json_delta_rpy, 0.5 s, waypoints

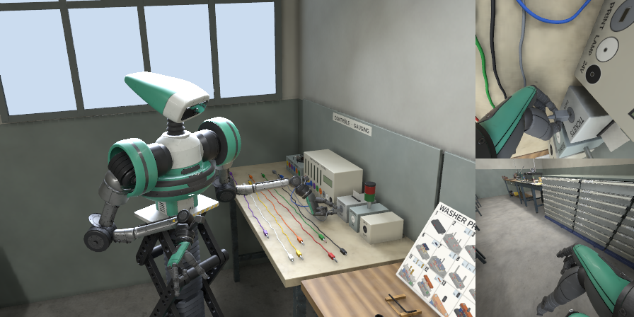R 277 -196 91, 60 0 -80, -1 -100 -1, 72, tips 15 -12 123, 15 106 124, 6 43 74, -10 40 66, -22 39 60. L 300 639 50, 94 31 -10, 10 1 99, 6, tips 13 -31 124, 16 -59 126, 6 -45 63, -10 -42 56, -22 -42 51. Base. Camera 1170 -859 850, -67 68 -30, 72 69 -5

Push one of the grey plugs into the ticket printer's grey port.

{"right": {"position": {"x": -0.1, "y": 0.2, "z": 0.2}, "grip": 0.74, "thumb": {"thumb_x": -0.2, "thumb_y": 0.3, "thumb_z": 0.1}, "index": {"index_x": 0.2, "index_y": 0.1, "index_z": 0.5}, "middle": {"middle_x": 0.0, "middle_y": 0.0, "middle_z": -0.1}, "ring": {"ring_x": 0.0, "ring_y": 0.1, "ring_z": -0.1}, "little": {"little_x": 0.2, "little_y": 0.0, "little_z": -0.1}}, "left": {"position": {"x": -1.0, "y": 3.2, "z": 0.7}, "rotation": {"roll": -0.5, "pitch": 0.0, "yaw": -3.0}, "grip": 0.00, "thumb": {"thumb_x": 3.7, "thumb_y": -18.6, "thumb_z": -6.5}, "index": {"index_x": 2.9, "index_y": 18.6, "index_z": -7.9}, "middle": {"middle_x": -0.1, "middle_y": 0.0, "middle_z": 0.0}, "ring": {"ring_x": -0.5, "ring_y": 0.6, "ring_z": 0.6}, "little": {"little_x": 0.7, "little_y": 0.8, "little_z": 0.5}}, "base": {"forward": 0.1, "left": 0.1, "turn_left": 0.0}}
